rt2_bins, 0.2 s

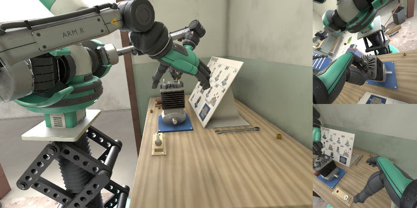R 420 -205 251, -8 57 -82, 99 15 0, 96, tips 15 -17 120, 21 111 121, 4 111 122, -13 112 119, -28 109 99. L 452 127 212, 0 -1 -100, 87 49 -1, 1, tips 23 -37 123, 22 -59 125, 5 -45 120, -10 -41 58, -22 -41 53. Base. Camera 374 -680 347, -4 95 -30, 100 1 -9

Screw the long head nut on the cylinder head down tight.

0 128 128 128 128 128 128 0 128 128 128 128 128 128 128 128 128 128 128 128 128 128 128 128 128 128 128 128 128 235 127 131 128 128 125 128 128 124 129 128 128 128 128 128 128 128 128 128
